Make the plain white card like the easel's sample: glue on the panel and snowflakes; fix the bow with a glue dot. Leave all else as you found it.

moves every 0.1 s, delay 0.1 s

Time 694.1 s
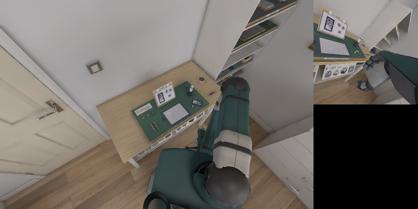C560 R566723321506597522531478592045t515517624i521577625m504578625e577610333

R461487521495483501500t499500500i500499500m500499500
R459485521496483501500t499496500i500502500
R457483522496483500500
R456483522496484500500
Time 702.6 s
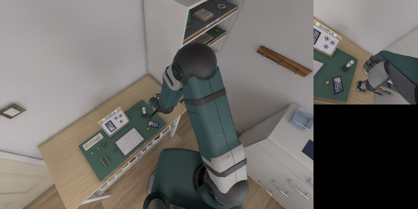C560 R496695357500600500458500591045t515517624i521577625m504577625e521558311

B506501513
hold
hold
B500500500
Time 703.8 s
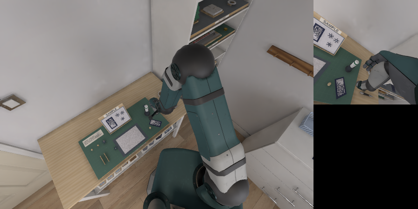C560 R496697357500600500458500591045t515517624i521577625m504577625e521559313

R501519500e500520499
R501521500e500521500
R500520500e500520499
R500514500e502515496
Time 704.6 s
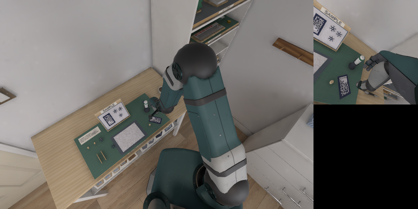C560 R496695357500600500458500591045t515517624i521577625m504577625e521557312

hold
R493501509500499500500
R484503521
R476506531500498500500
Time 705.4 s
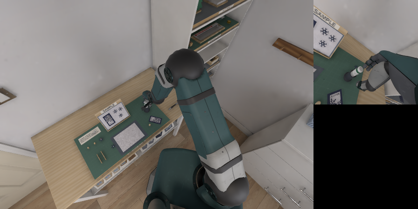C560 R484699373500600499455501589045t515517624i521577625m504577625e517566316

R494521507
R499522502
R500519500
R500511499
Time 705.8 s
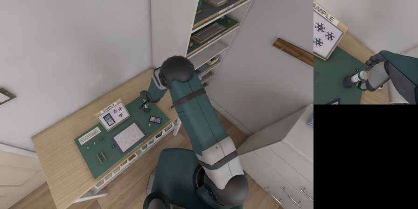C560 R480707377500600500454501589045t515517624i521577625m504577625e514575321

hold
hold
R501500500t501505500i500495500m500495500
hold
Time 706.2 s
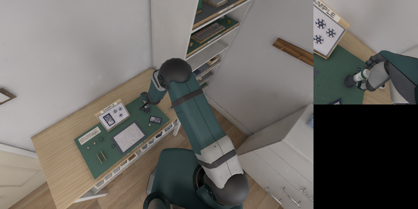C560 R480710377500600500454500589045t515517624i521577625m504577625e513577322

Rm500495500
Rt500503500i500496500m500495500
Rt500503500i500496500m500495500
Ri500496500m500495500
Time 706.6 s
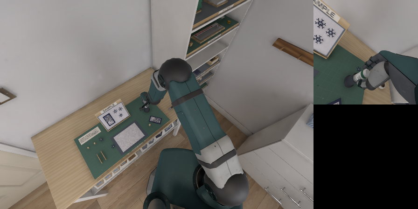C560 R480710377500600500454500589036t515521624i521572625m504572625e513577322

Rt500503500i500496500m500495500
Rt500503500i500496500m500495500
Rt500503500i500496500m500495500
Rt500503500i500496500m500495500
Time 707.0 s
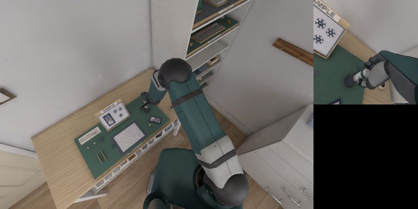C560 R480710377500600500454500589026t515525624i521566625m504565625e513577322

Rt500503500i500496500m500495500
Rt500504500i500496500m500495500
Rt500499500i500495500m500500499
Rt500502499i500499499m500499499
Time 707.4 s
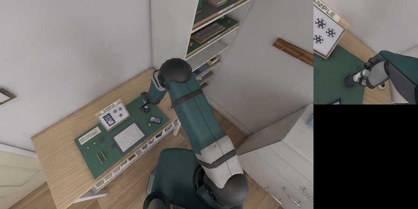C560 R480710377500600500454500589019t516527624i521562625m504560626e513577322

Rt500510498i500495498m500497498
Rt501518496i499492497m500494498
Rt501513497i499493498m500495499
Ri499492498
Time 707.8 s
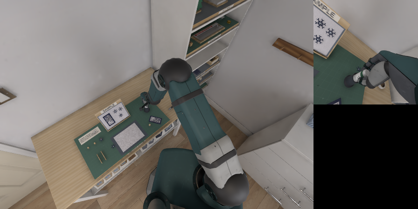C560 R480710377500600500454500589017t515528624i521561625m504560625e513577322

hold
Rm501494498
hold
R500499500
R500491500
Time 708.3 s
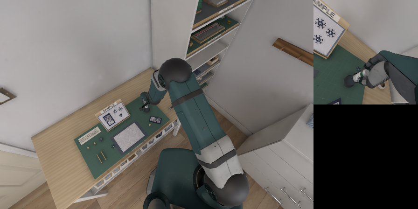C560 R480710377500600500454500589017t516528624i521561625m504559626e513577322

R500482499
R500472499
R499467498
R495468490500498500500
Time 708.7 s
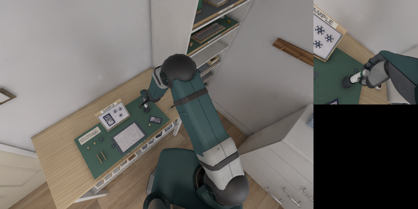C560 R480701377500600500454500589017t516528624i521561625m504559626e515571319

R490476478500496500500
R483491466500494500500
R478505458499492500500t500512497
R476512454499490500500
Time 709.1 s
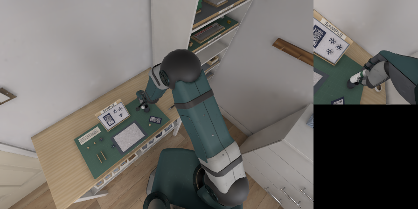C560 R475694366500600500447500585017t516528624i521561625m504559626e514562312

R476513452500490500500
R476512452500489500500
R475512452500489500500t500514496i500492497m500494497
R475513451499489500500t500516496i500491497
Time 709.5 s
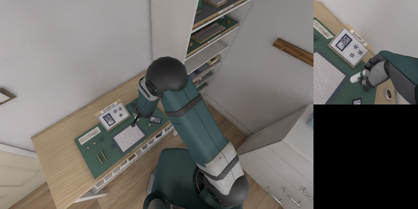C560 R466699348500600501436500577017t516528624i521561625m504559626e505563306

R475513451499489500500t500514496i500492497
R475512451500488500500t501516495i500491497
R476512453500488500500t501518495i499490497m500493497
R480513460500490500500
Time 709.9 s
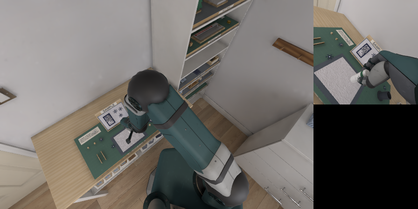C560 R454705325500600500422500563016t515528624i522560625m504559625e495566299

R485513470499493500500i499490496
R491514482499496501500t501514496i500491497m501494497
R495515493t500512496i500492497
R494510503500500500500t500512497i500493498m501495498
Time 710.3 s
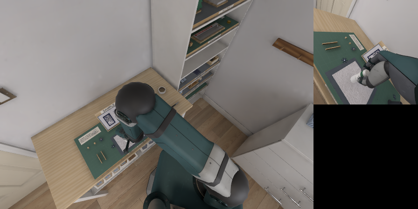C560 R449711315500600500417500555016t516528624i521560625m504559625e488571294

R490503510m500495498
R488500513500501500500
R488499514
R488499515500501500500
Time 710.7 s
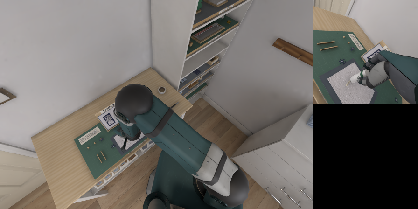C560 R445713319500600500417500556016t515528624i522560625m504559625e486574296

R487500513
R486500504500499501500
R487499494500498501500
R494499488500497500500
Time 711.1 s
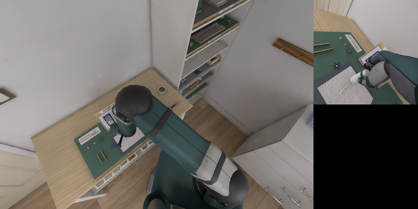C560 R440713323500600500417500556016t515528624i522560625m504559625e486576296

R503500485500497500500
R509500484
R511499485500499500500
R512499485500498500500
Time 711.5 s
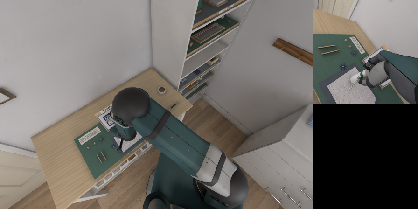C560 R440713316500600500415500553016t515528624i522560625m504559625e484575294

R512500485
R513500487
R514500490
R514500498500501500500
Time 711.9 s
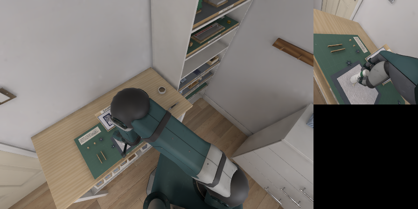C560 R446713311500600500414500552016t515528624i522560625m504559625e484573292

R513499507500503500500
R510493509500503500500
R510488510500503500500
R516491517500506499500
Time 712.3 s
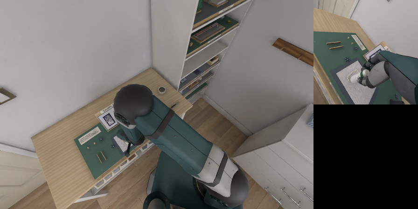C560 R451711313500600500416500555016t515528624i522560625m504559625e487572293

R523496525500509499500
R525499528500509500500
R523501525500508500500
R515507515500505500500t501512497
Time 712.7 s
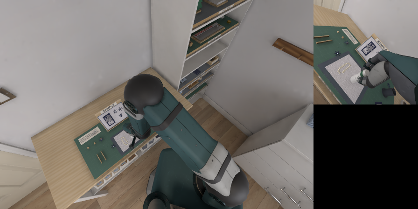C560 R460709323500600500424500564016t515528624i522560625m504559625e492569299

R507512507500502500500
R502509503
hold
R499494501t501512497
